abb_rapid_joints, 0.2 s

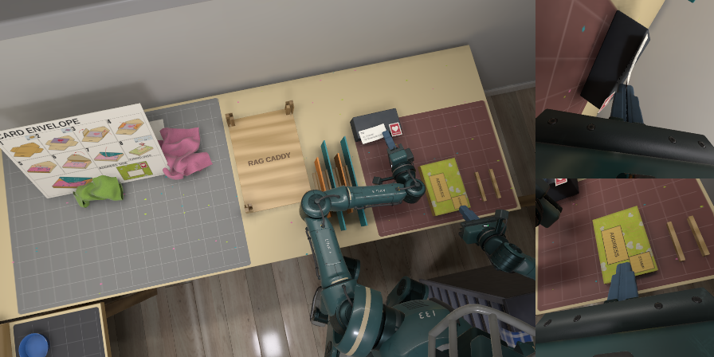R joints 76 38 -73 128 -129 80 58, 450 -48 893, 58 32 -75, 49 -87 0, 0. L joints 72 36 -85 101 4 -96 22, 610 240 870, 79 52 -33, 10 41 91, 0. Torso joints 262. Base. Camera 158 493 2092, 15 5 -99, 33 -95 0
T_ROB_R: MoveAbsJ [75.9,38.4,-73.0,128.5,-129.1,80.4,57.8], vmax, fine, tool0;
T_ROB_R: g_MoveTo 0.0;
T_ROB_L: MoveAbsJ [72.2,36.1,-85.4,101.2,4.3,-96.4,22.2], vmax, fine, tool0;
T_ROB_L: g_MoveTo 0.2;
Set_torso [262.2];
Set_base [0.0,0.0,0.0];

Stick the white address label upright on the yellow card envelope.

T_ROB_R: g_MoveTo 4.1;
T_ROB_L: MoveAbsJ [74.8,36.1,-88.8,101.3,5.2,-96.8,17.6], vmax, fine, tool0;
T_ROB_L: g_MoveTo 3.1;
Set_base [0.0,0.1,0.0];
